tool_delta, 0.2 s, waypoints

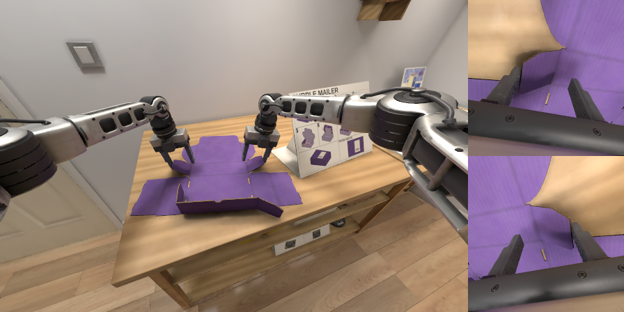R 77 373 463, -17 99 -2, 98 17 7, 71. L -193 373 442, 17 99 1, 98 -17 9, 70. Base. Head -8 38. Camera 422, 0 62 79, 100 0 0

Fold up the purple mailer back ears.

R500472484504500500487 L500527485496500501487 E501500
